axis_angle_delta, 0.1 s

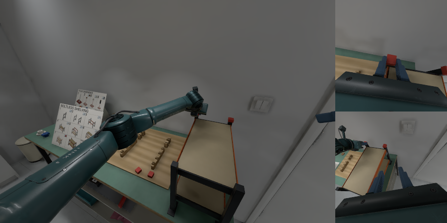R 406 -326 449, 75 14 -65, 21 -98 2, 40. L 723 -55 282, 75 -18 -64, -25 -97 -2, 25. Base. Head 10 26. Camera 120 16 574, 88 15 -44, 17 -99 0

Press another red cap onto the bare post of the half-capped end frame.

right position: 0.0 0.0 0.0
left position: 0.0 0.0 -0.6; rotation: 0.10 0.99 0.10 0.1; gripper: 0.0
base: 0.0 0.0 0.0
